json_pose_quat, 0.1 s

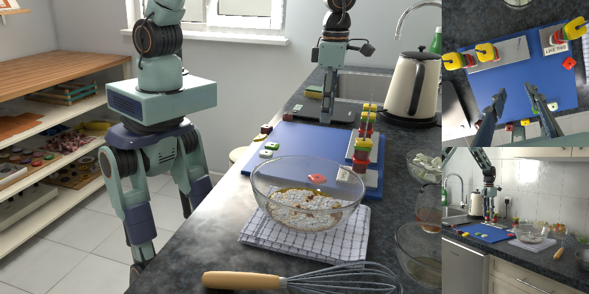R 458 227 117, 1 1 -100, 44 -90 0, 48. Base. Camera 966 -628 442, -67 62 -41, 68 73 0
{"arm": {"position": [0.458, 0.227, 0.117], "rotation": [0.002, -0.974, -0.224, -0.006], "gripper": 0.048}, "base": [0.000, 0.000, 0.000]}

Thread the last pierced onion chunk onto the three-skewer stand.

{"arm": {"position": [0.437, 0.180, 0.108], "rotation": [-0.001, -0.973, -0.233, -0.002]}}
